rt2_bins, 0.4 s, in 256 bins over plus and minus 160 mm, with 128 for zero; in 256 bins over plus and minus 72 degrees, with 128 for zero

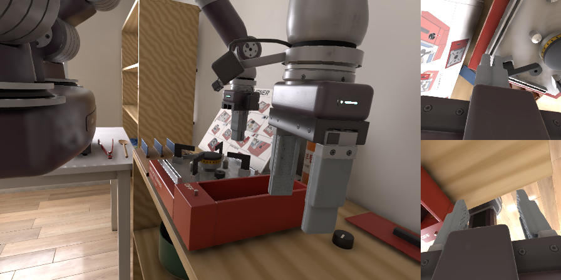R 350 -314 149, 0 0 -100, -26 -97 0, 69. L 506 75 132, 0 1 -100, -97 -24 0, 4. Base. Camera 158 -492 262, 41 88 -22, 91 -41 7

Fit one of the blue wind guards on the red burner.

0 128 128 128 128 128 128 68 135 156 123 128 128 200 212 128 128 128
